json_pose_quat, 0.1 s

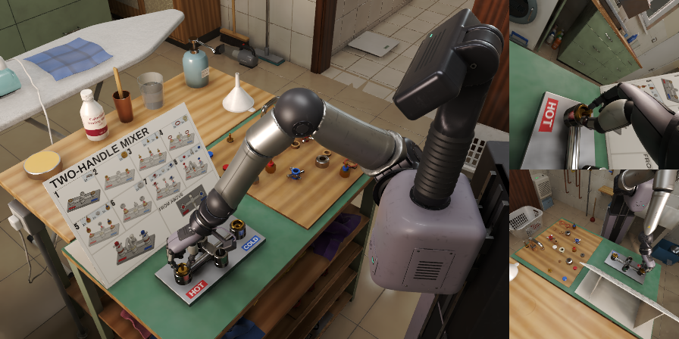R 540 -54 70, 7 3 -100, 93 37 7, 8, tips 13 24 105, 13 54 106, 6 36 62, -8 33 55. Base. Camera 302 625 1000, 7 -74 -67, -100 -9 -1
{"arm": {"position": [0.540, -0.054, 0.070], "rotation": [0.021, 0.561, 0.827, 0.031], "gripper": 0.008, "thumb": [0.013, 0.024, 0.105], "index": [0.013, 0.054, 0.106], "middle": [0.006, 0.036, 0.062], "ring": [-0.008, 0.033, 0.055]}, "base": [0.000, 0.000, 0.000]}

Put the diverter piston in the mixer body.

{"arm": {"position": [0.540, -0.054, 0.085], "thumb": [0.013, 0.025, 0.105], "ring": [-0.009, 0.033, 0.055]}}
